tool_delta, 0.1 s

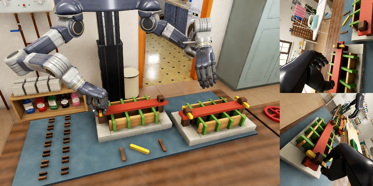R -156 475 579, 9 97 -23, 97 -3 25, 6, tips 15 32 124, 16 62 125, 7 45 65, -10 43 58, -22 41 52. L 282 392 685, 37 91 -17, 42 0 91, 52, tips 15 -14 124, 21 -80 126, 4 -80 125, -13 -80 122, -28 -83 109. Base. Camera 596, 0 55 83, 100 -1 0

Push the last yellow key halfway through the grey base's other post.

R500500500500500500503t500497500i500501500m500499505r500498504l501498503 L500500500t500500500i500500500m500500500r500500500l500500500 B500500500
